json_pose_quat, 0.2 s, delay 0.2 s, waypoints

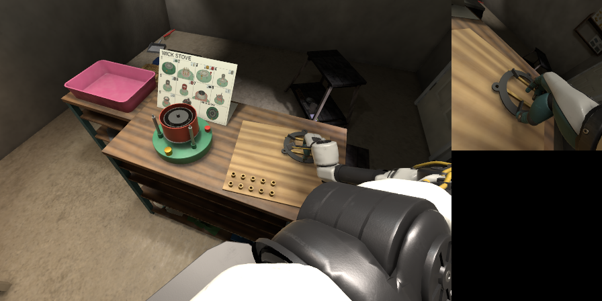R 266 -651 80, 11 -15 -98, 62 -76 19, 34, tips 15 13 125, 15 80 126, 6 44 74, -10 40 66, -21 39 59. Base. Head -39 52. Camera 48 -54 775, 49 -38 -79, -62 -78 0
{"arm": {"position": [0.266, -0.651, 0.080], "rotation": [0.091, 0.939, 0.332, 0.028], "gripper": 0.034, "thumb": [0.015, 0.013, 0.125], "index": [0.015, 0.080, 0.126], "middle": [0.006, 0.044, 0.074], "ring": [-0.010, 0.040, 0.066], "little": [-0.021, 0.039, 0.059]}, "base": [0.000, 0.000, 0.000], "head": [-0.674, 0.901]}

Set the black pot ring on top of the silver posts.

{"arm": {"position": [0.258, -0.660, 0.076], "rotation": [0.094, 0.944, 0.315, 0.033], "middle": [0.006, 0.043, 0.074]}, "base": [0.000, 0.000, 0.001], "head": [-0.673, 0.901]}
